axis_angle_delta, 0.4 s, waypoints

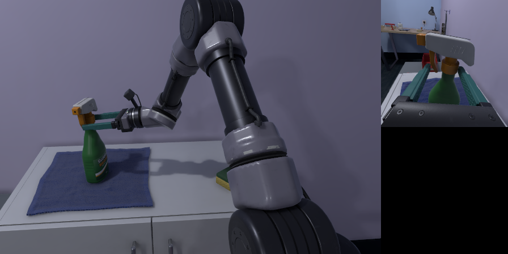R 703 -637 221, 98 -6 -16, -6 -100 1, 66. Camera 344 260 639, 4 -90 -43, -100 -5 1

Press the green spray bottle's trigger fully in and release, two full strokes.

position: -0.8 0.1 -0.1; rotation: -0.34 -0.94 0.03 2.4; gripper: 8.0
